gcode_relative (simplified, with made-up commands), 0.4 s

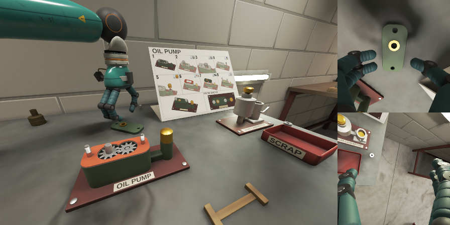R 474 -409 1134, 53 -20 -82, 52 -70 50, 126, tips 0 -75 146, 12 74 147, -12 74 147. L 533 136 871, 0 1 -100, 94 -34 -1, 55, tips 0 36 134, 12 -36 135, -12 -35 135. Base. Camera 197 -1 1022, 92 -1 -39, -2 -100 0

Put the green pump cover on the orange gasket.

T2 G91 G1 X0.4 Y-0.8 Z-6.2 A0.0 B0.5 C-0.5 S54.5
